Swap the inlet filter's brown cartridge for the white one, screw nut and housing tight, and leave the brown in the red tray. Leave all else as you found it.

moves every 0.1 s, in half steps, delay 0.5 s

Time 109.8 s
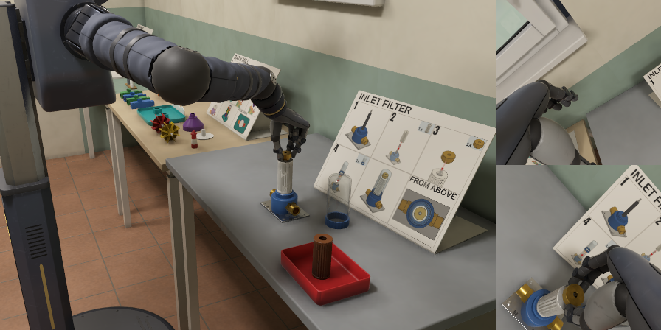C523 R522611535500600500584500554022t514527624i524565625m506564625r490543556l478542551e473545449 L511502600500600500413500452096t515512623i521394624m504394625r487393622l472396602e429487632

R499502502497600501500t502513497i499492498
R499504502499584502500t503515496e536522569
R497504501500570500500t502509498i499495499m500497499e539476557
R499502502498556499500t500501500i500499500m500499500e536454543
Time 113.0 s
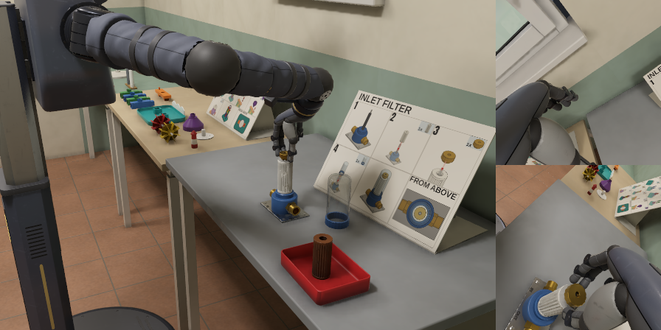C523 R521612536500600500442500582032t515523624i524571626m506571625r490540566l478539559e488545465 L511502600500600500413500452096t515512623i521394624m504394625r487393622l472396602e429487632

R498500499498466499500t502522493i499489496m500491496r500500498l501500498
R500500500498486499500t504537484i498481493m499484492r500500497
Rt504538483i497480492m499483492l501500497
Ri497479492r500500497
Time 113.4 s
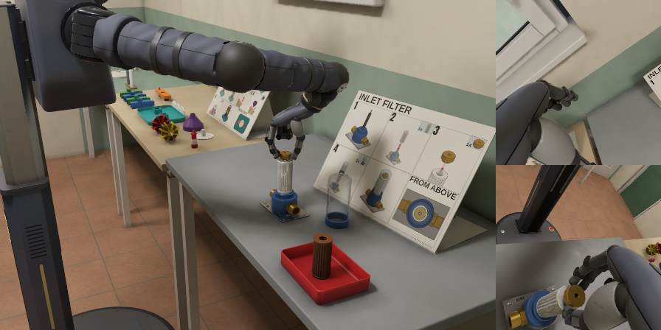C523 R522612536500600501402500520026t516525624i523566626m506566625r490540566l478539559e496546480 L511502600500600500413500452096t515512623i521394624m504394625r487393622l472396602e429487632

Rt504535485i497480493m500485494r500500497l501500498
Rt503531487i498483494m500488495l501500498
R498500499500504500500t502523492i498487496m500491497r500500497l500500498
R499500497500518500500t501518495i498489497m500494498l500500498
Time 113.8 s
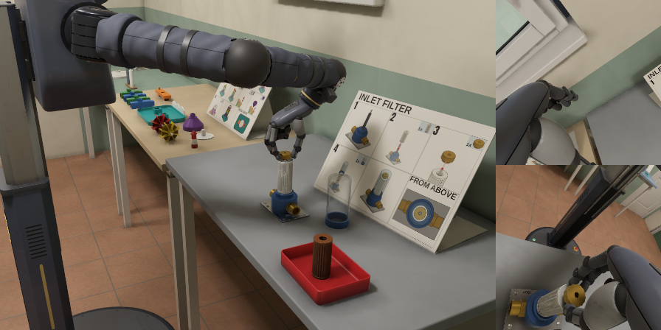C523 R522612536500600500400500498020t516529623i524564625m506563624r490540564l479539558e497546483 L511503600500600500413500452096t515512623i521394624m504394625r487393622l472396602e429487632

R498500499500536500500t501514496i498491498m501496499r500501497l500500498
R498500499500562500500t502511497i499493498m501497499l500501498e483498460
R498500499500586500500t503509498i499494498m500498499l500501498
R498500499500600500500t503508498i499495498m500498499r499501499
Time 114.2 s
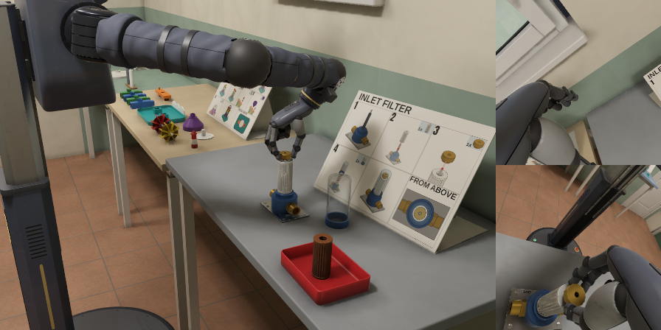C523 R522612536500600500400500498020t515529624i524564625m505563624r490540561l479540555e497546483 L511502600500600500413500452096t515512623i521394624m504394625r487393622l472396602e429487632

R498500499500608500500t503510498i499494499m500497499l500501499e449486417
R498500499501612498500t504516496i498491498m500494498r500501499
R498500499501610498500t505522493i498488496m500491496r500502499
R498500499503602499500m500491497
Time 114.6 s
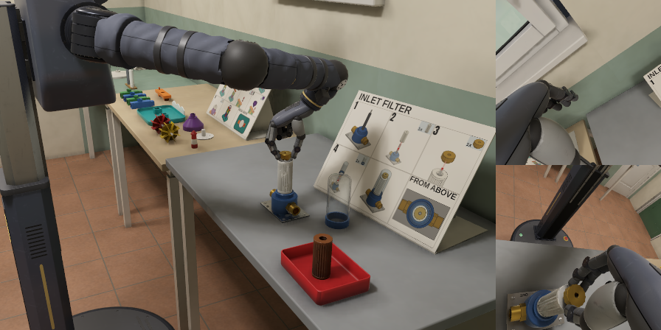C523 R522612536500600500405500532021t514528624i524564625m506564625r490541558l479540552e494546475 L511502600500600500413500452096t515512623i521394624m504394625r487393622l472396602e429487632

R498500499503594499500t505519494i498489496m500492497
R498500499500584500500m499493498
R498500499500574500500t504518495
R497500501500566500500
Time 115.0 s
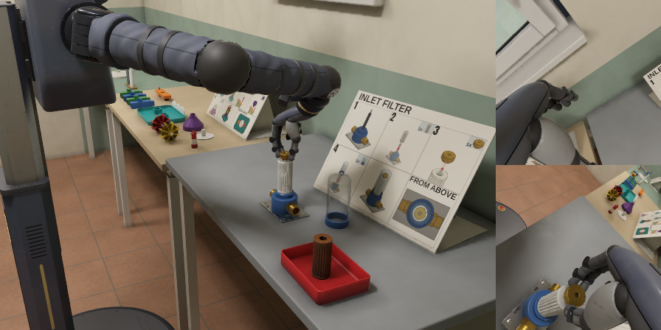C523 R522612536500600499456501590021t514528624i524564626m506564625r490542557l478541551e483543458 L511503600500600500413500452096t515512623i521394624m504394625r487393622l472396602e429487632

R497500501500564500500
R497500501498566499500
R497500501498566499500t504516495i499489497
R497500501498566499500m500494498
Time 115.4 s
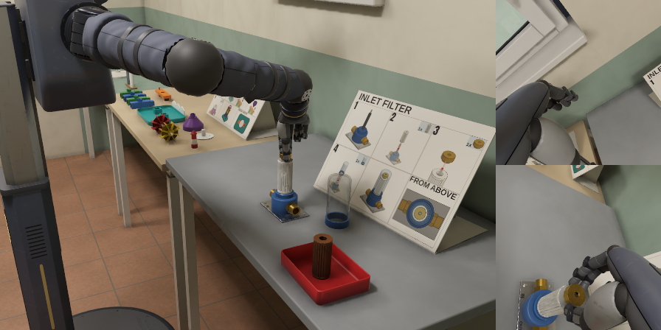C523 R522612536499600500520501598021t515528624i523565625m506564625r490543556l478541551e474541450 L511502600500600500413500452096t515512623i521394624m504394625r487393622l472396602e429487632

R497500501500574500500t504515496
R499500502501586498500
R499500502499596497500i498489497
R499500502498604499500e561524564
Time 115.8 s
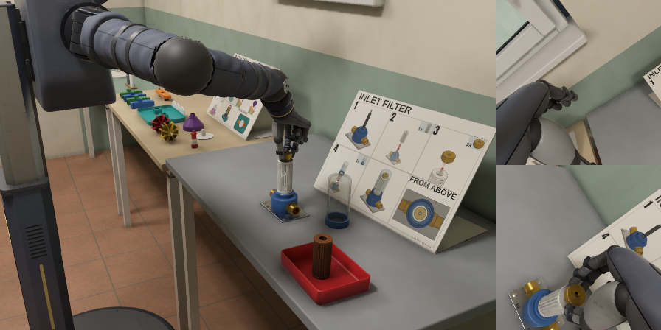C523 R521612536499600500563501577021t515528624i523565625m506564625r490543556l478541551e472541448 L511502600500600500413500452096t515512623i521394624m504394625r487393622l472396602e429487632

R499500502497608501500t503514496i498490497m500495498
R501500503497612501500t502513496e568528590
R501500503497610501500
R499498502497602501500t503514496
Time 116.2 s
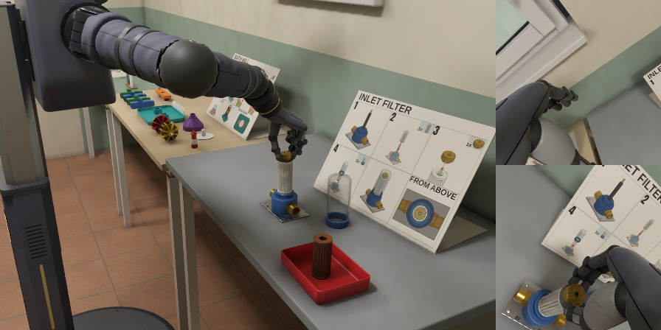C523 R521612535499600501595500531021t516528624i524565625m506564625r490543556l478541551e477544453 L511502600500600500413500452096t515512623i521394624m504394625r487393622l472396602e429487632

R499498502497586501500t502508498i499495499m500498499e533520567
R499498502497564501500t501501500i500499500m500499500e524500547
R500498500498532499500t500499500i500502500m500501500
R500498500498496499500t500498500i500503500m500503500e503488502
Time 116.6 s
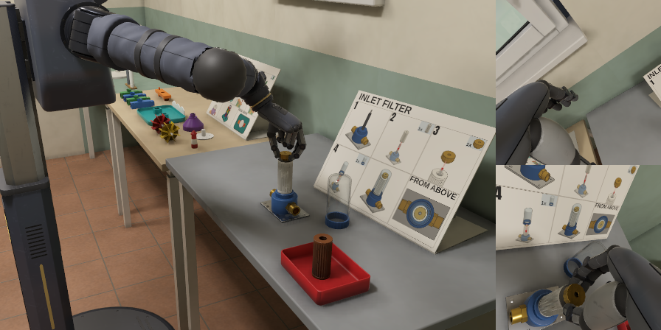C523 R521612536500600501589501454021t515528624i523565625m506563625r490543556l478541551e490549470 L511502600500600500413500452096t515512623i521394624m504394625r487393622l472396602e429487632

R500500500500460500500t501497500i500504500m500504500e493482478
R500500500500430500500t501497500i500504500m500504500
R498500499500410500500m500503500r500499501l500499501
R498500499500398500500t500499500m500502500r500500503l500499503
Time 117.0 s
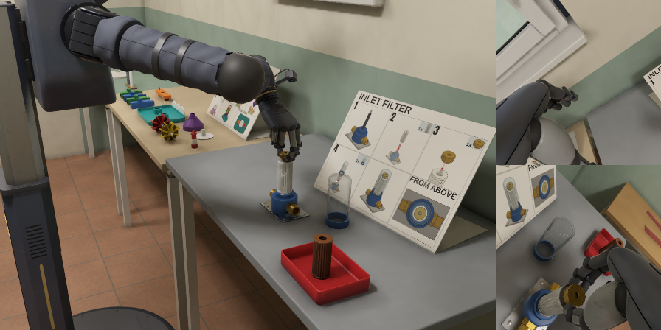C523 R521612536500600500551500414023t515527624i523565626m506564625r490543556l478541551e495551480 L511502600500600500413500452096t515512623i521394624m504394625r487393622l472396602e429487632

R498498499500390500500r500500504
R498498499500388500500m501501500r500499503l501498504
R500500500500392500500r500497504l501499505
R500500500500402500500r500498504
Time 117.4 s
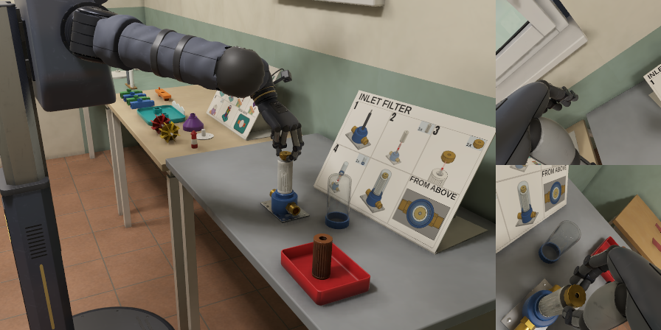C523 R522612536500600500577500437030t516523624i523570626m506568625r490543556l478541551e491547471 L511502600500600500413500452096t515512623i521394624m504394625r487393622l472396602e429487632

R500500500502410501500m500501500r500498503
R500500500502420501500r500500502l500500502
R500500500503428499500r500500502
R501500498503434499500
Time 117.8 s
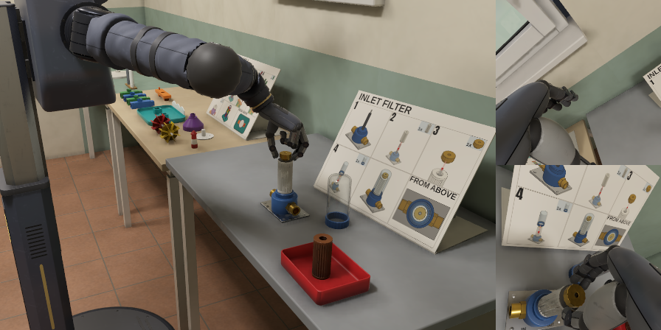C523 R521612536500600499599501511032t516523624i523570626m506570625r490542560l478539555e479543454 L511502600500600500413500452096t515512623i521394624m504394625r487393622l472396602e429487632

R503498499502436501500
R503498499500434500500r500500501
R502498501500434500500
R499500502500432500500
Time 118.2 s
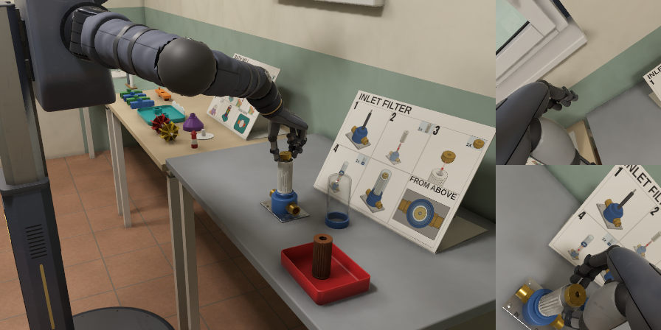C523 R521612536500600499574501568033t516523624i523570626m506571625r490540564l479539559e472540448 L511502600500600500413500452096t515512623i521394624m504394625r487393622l472396602e429487632

R498500503500422500500e534504529
R499500502502410501500
R501498503502402501500
R499500502500394500500
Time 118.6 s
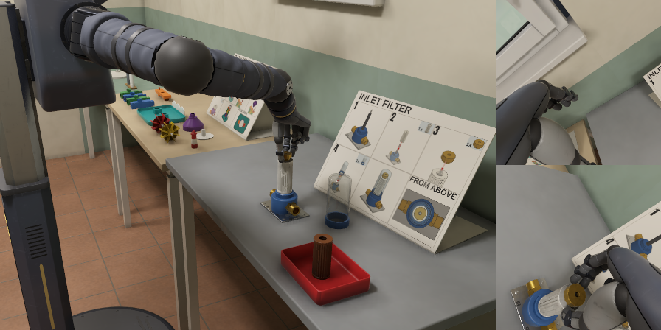C523 R522612535500600499534501594033t516523624i523570626m506571625r490540566l478539560e474541450 L511502600500600500413500452096t515512623i521394624m504394625r487393622l472396602e429487632

R499500502500390500500e558510576
R500500500500388500500t499501500i500498500m500499500
R500500500500392500500t499504500i500494500m500496500
R498500499498400499500
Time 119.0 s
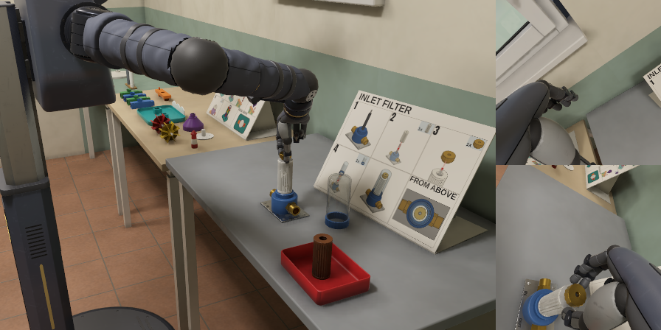C523 R522612535500600500476500597033t516523624i523570626m506571625r490540566l478539560e482543458 L511502600500600500413500452096t515512623i521394624m504394625r487393622l472396602e429487632

R498500499498420499500t500504500m500496500e526498555
R500500500498444499500t500502500m500499500
R500500500498480499500t502522493i499488496m500491496r500501498l501500498
R500502500498516499500t504538483i497479492m499483492r500500497
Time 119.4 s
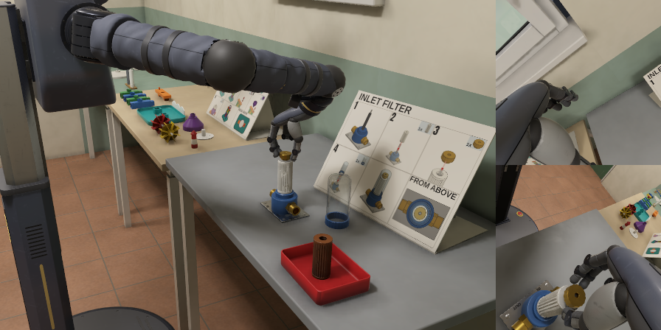C523 R522612536500600501414499550032t515523624i523570626m506571625r490540566l478539560e493545474 L511502600500600500413500452096t515512623i521394624m504394625r487393622l472396602e429488632

R498502499498550499500t505541479i497477490m499482491l501500497
R498500499500576500500t505538482i496477491m499483493r500500497
R498500499500596500500t505533486i497480493m500486495r500500497l501500497e465494432
R497500501500606500500t505531487i496482494m500487495r500500497
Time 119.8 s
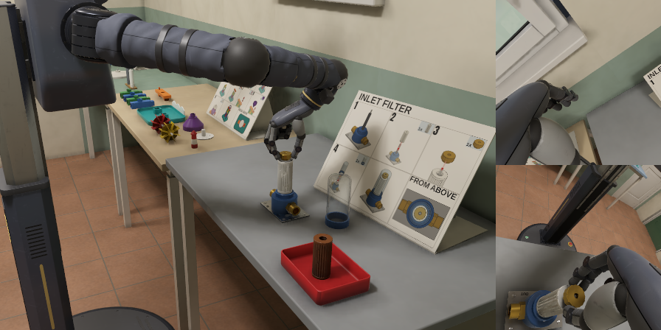C523 R521612536500600501400500502025t515526624i524566626m506566625r490540566l478539560e497545482 L511502600500600500413500452096t515512623i521394624m504394625r487393622l472396602e429487632

R497500501500610500500t505526490i497485495m500489496r500500497l500500498
R498500499500610500500t504519494i497489497m500493498r500500497l500500498
R500500500501604498500t504513497i498491498m500495499l500500498
R500500500501596498500t504509498i498493498m500497499r500501498l500501498
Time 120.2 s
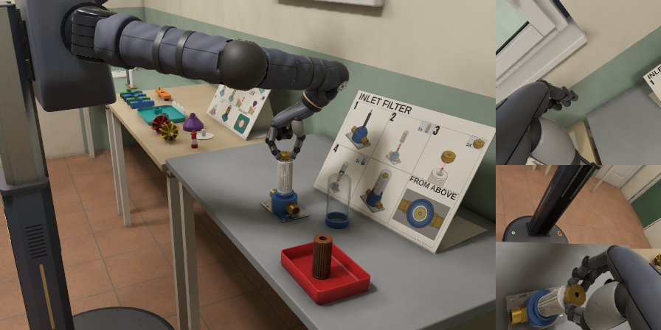C523 R522612536500600500409500542019t514530623i524564625m505564624r490540562l479539557e492545472 L511503600500600500413500452096t515512623i521394624m504394625r487393622l472396602e430487632

R498502499501590498500t503506499i498494499m500499500
R498502499500578500500t502505499
R498502499500568500500t502507499i499493498r499501499l500501499
R498502499498566499500t503510497i499492497m500497499
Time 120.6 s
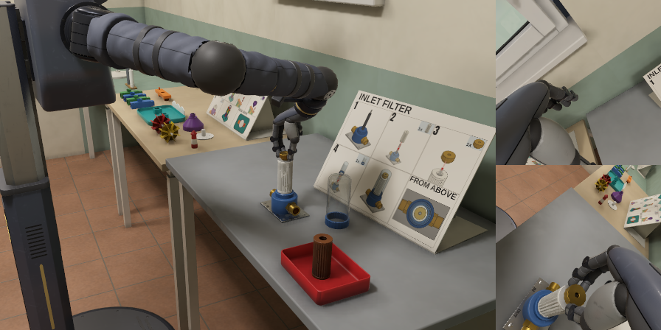C523 R522612536499600499467500594020t514529624i524564626m506565624r491540559l479539554e481543457 L511502600500600500413500452096t515512623i521394624m504394625r487393622l472396602e430487632

R498502499498566499500r499501499l500501499
R498502499500566500500t503511497i498491497m500496499r500502499
R498502499500566500500t503516496i498489497m500494498
R498502499498570499500t504524492i497485495m500490496
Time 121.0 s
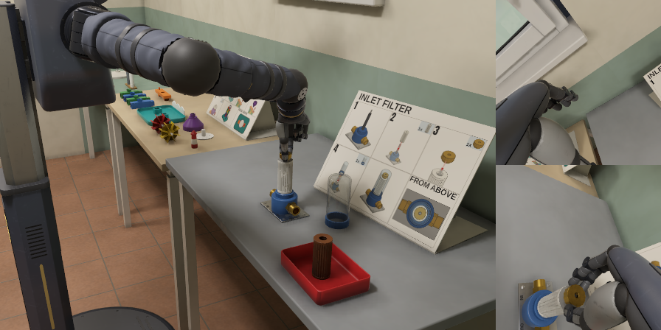C523 R521612536499600500527500596022t514527624i524565626m506565625r491541557l479540552e473541449 L511502600500600500413500452096t515512623i521394624m504394625r487393622l472396602e429487632

R500502500498582499500t504524492i497484495e528510523
R500502500500592500500t504522492
R500500500500600500500t504521493i498485495m500491497
R500502500497608501500t504519493i498486495m500492497e567524573
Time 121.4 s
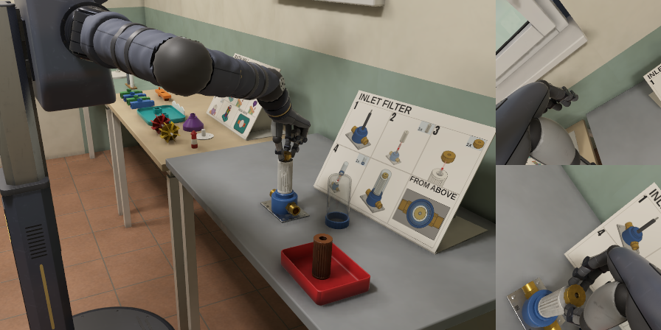C523 R521612536499600500569500573022t515528624i524565625m506565625r490542556l478541551e472541448 L511502600500600500413500452096t515512623i521394624m504394625r487393622l472396602e429487632

R500502500497612501500t503518495i498487496m500493498
R500500500497612501500t503516495i498489496m501494498
R500500500497606501500i498488496e551526586
R500500500497596501500t502512497i498492498m500496499
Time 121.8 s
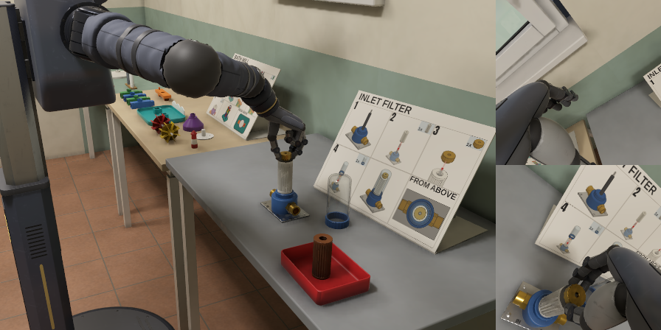C523 R521612536500600501598500521020t515529624i524565626m505565624r490543556l478541551e479544455 L511502600500600500413500452096t515512623i521394624m504394625r487393622l472396602e429487632

R500500500497574501500t501504499i499497499m499498499
R500500500498550503500t501500500i500501500m499501500e516506537
R498500499499524502500t501498500i500502500m500502500
Rt501497500i500503500m500503500
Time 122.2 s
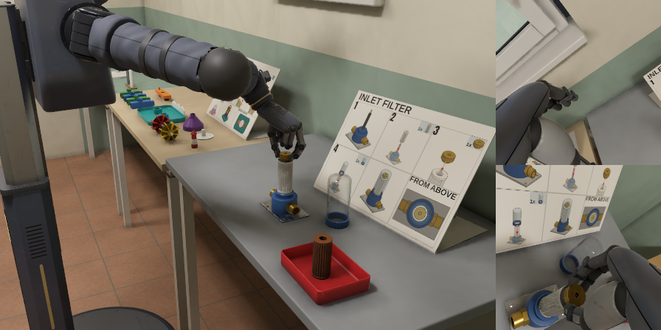C523 R521612536500600501583500444021t515529624i524564625m506564624r490543556l478541551e492549472 L511502600500600500413500452096t515512623i521394624m504394625r487393622l472396602e429488632

Rt500496500i500504500m500504500
Rt500497500m500502500
Ri500503500m500502500r500499502l501498502
R500500500500486500500m501501501r500498506l500498505
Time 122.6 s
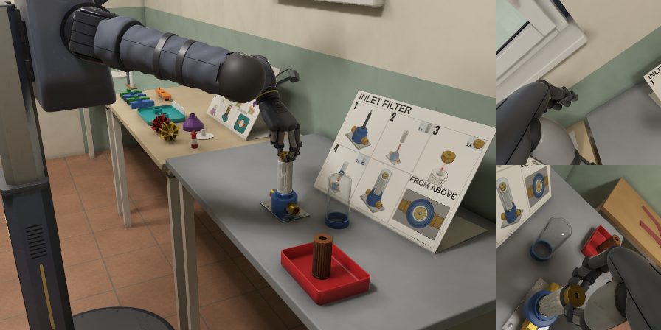C523 R522612536500600501548500412024t514527624i525566625m505565624r490543556l478541551e495551481 L511502600500600500413500452096t515512623i521394624m504394625r487393622l472396602e429488632

R500500500500466500500i499501500r500499504l501498505
R500500500500440500500m501501500r500499503l500499503
R500500500500416500500m500501500r500500502l500500502e473474442
R498500499500400500500l500500502
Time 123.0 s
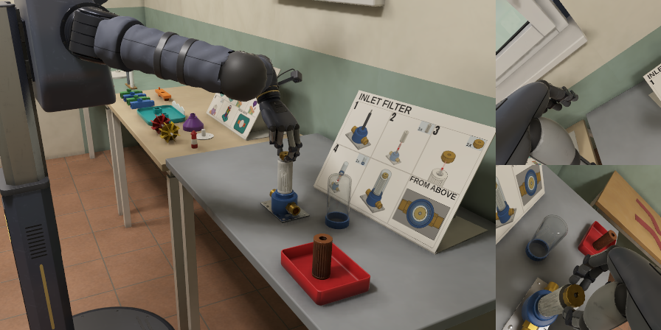C523 R521612536500600500547500412031t515523624i525570625m505569624r490543556l478541551e495551481 L511502600500600500413500452096t515512623i521394624m504394625r487393622l472396602e429488632

R498498499500394500500r500500502
R498500499500390500500r500500502l501500502
R500500500500390500500r500500502
R500498500503398499500r500500502l500500502
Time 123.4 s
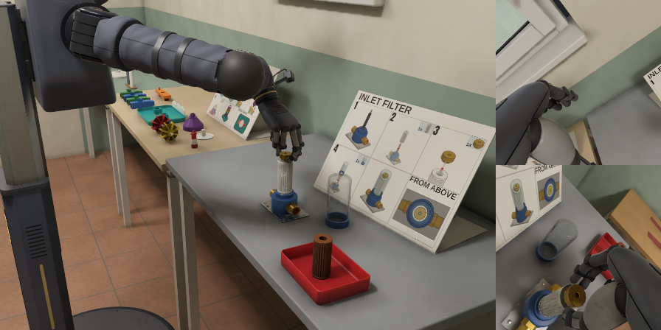C523 R522612536500600500573500431033t515523624i524571625m506570625r490541561l479539556e492548473 L511502600500600500413500452096t515512623i521394624m504394625r487393622l472396602e429487632

R498498499502406501500l500500501
R500500500502414501500r500499501
R502500501503424499500r500499501
R502498501503434499500
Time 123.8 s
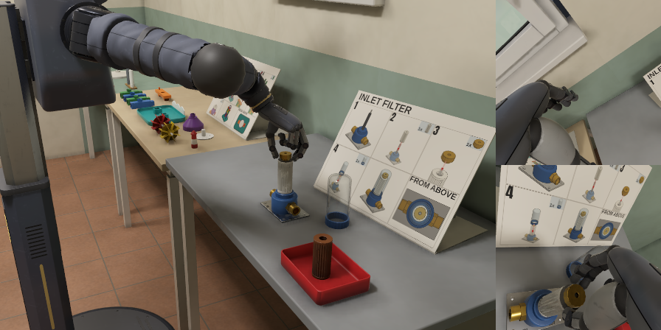C523 R521612536499600499600501503033t515523624i524571625m506571625r490541564l479539558e480543456 L511502600500600500413500452096t515512623i521394624m504394625r487393622l472396602e430487632

R500498500500436500500
R501500498500434500500
R501500498500434500500
R500500500500434500500
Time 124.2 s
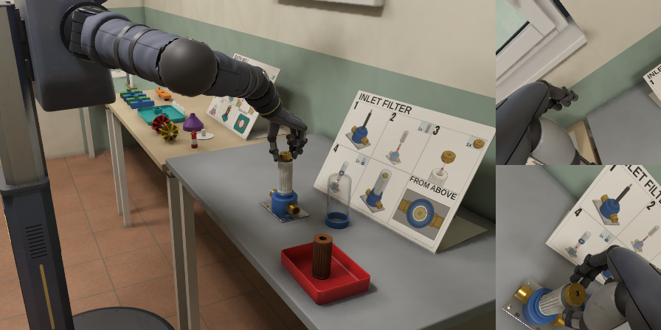C523 R521612536499600499577501564033t515523624i524571625m506571625r490540565l479539560e473540449 L511502600500600500413500452096t515512623i521394624m504394625r487393622l472396602e429487632

R501500503500426500500e531500525
R499500502502414501500
R501496503502406501500
R498500503502398501500
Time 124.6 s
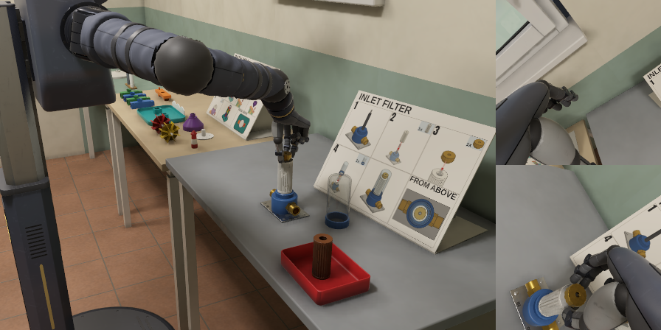C523 R521612535500600499539501592033t515523624i524571625m506571625r490540566l479539560e473540449 L511502600500600500413500452096t515512623i521394624m504394625r487393622l472396602e429487632

R499500502500390500500
R499500502500388500500e560508584
R499500502500392500500t500504500i500495500m500495500
R500500500498398499500
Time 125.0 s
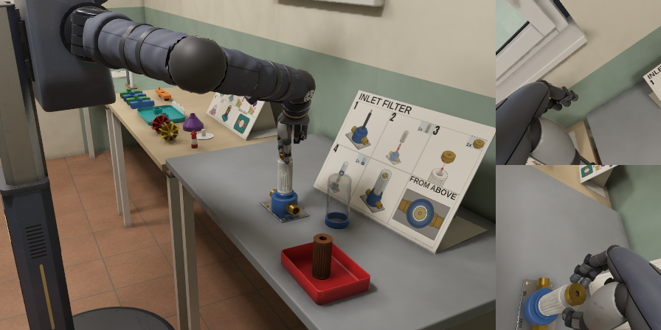C523 R522612535500600500483500599033t515523624i524571625m506571625r490540566l479539560e481542457 L511502600500600500413500452096t515512623i521394624m504394625r487393622l472396602e429487632

R500500500498410499500t500504500i500495500m500495500
R500498500498434499500t500501500i500497500m500497500
R500500500498464499500t501509498i499495499m500496499r500500499l500500499e509496523
R499500497498500499500t503527490i498487495m500488494r500500497l500500498
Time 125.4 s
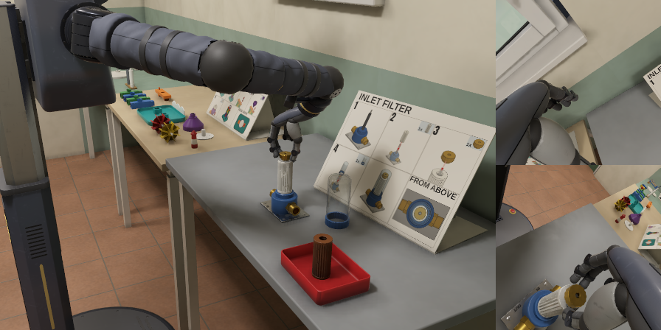C523 R521612536500600501418499557033t515523624i524571625m506571625r490540566l479539560e493544473 L511502600500600500413500452096t515512623i521394624m504394625r487393622l472396602e429487632

R500500500500536500500t505541480i497480492m499481490l501500497
R498500499500568500500t504538482m499482491r500500497
R498500499500590500500t504537483m499481492r500500497l501501497e471492438
R497500501500602500500t503534485i498482494m500483493r500500497
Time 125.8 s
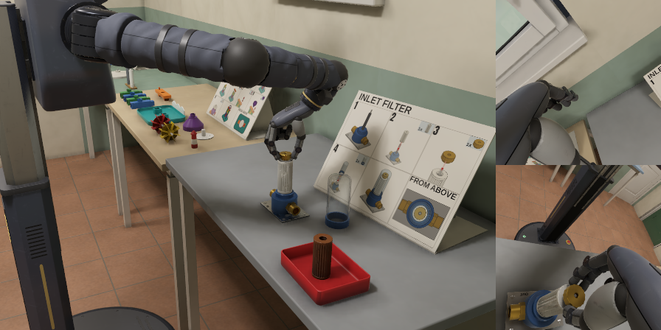C523 R521612536500600500400500504025t515526624i524566626m506565625r490540566l479539560e497545483 L511503600500600500413500452096t515512623i521394624m504394625r487393622l472396602e430487632

R497500501500608500500t503530488i498485495m500485494r500500497l500501498
R498500499500612500500t502525491i498487496m501488495r500500497l500500498
R500500500501608498500t502520493i499491497m501490496l500500498
R500500500501600498500t501515496i499493498m500493497r500501498l500501498
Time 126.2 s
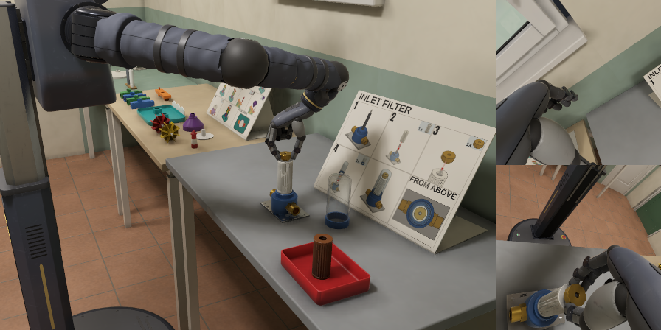C523 R522612536500600500407500536020t516529623i523564625m505564624r490540563l479539557e493544474 L511503600500600500412500452096t515512623i521394624m504394625r487393622l472396602e429487632

R498500499500592500500t501512497i499494499m500494498l500501498
R498500499500582500500t501511498i499495499r499501499
R500502500500570500500t502510498r499501499l500501499
R500502500500564500500t502512497
